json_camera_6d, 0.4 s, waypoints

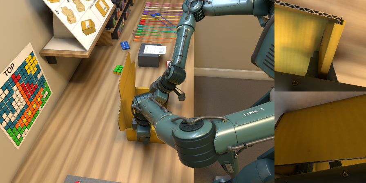R 56 47 1031, -43 52 74, -16 76 -63, 27. L 34 186 900, 6 72 69, -14 69 -71, 9. Base. Camera 1553, -6 -72 -69
{"right": {"position": [0.056, 0.047, 1.031], "rotation": [0.888, 0.389, 0.245, -0.157, 0.759, -0.632], "gripper": 0.027}, "left": {"position": [0.034, 0.186, 0.900], "rotation": [0.988, 0.059, -0.141, -0.142, 0.695, -0.705], "gripper": 0.009}, "base": [0.000, 0.000, 0.000]}

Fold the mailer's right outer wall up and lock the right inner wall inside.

{"right": {"position": [0.055, 0.032, 1.011], "rotation": [0.957, 0.277, 0.090, -0.145, 0.721, -0.677], "gripper": 0.027}, "left": {"position": [0.034, 0.193, 0.906], "rotation": [0.988, 0.055, -0.146, -0.143, 0.697, -0.702], "gripper": 0.006}, "base": [0.000, 0.000, 0.000]}
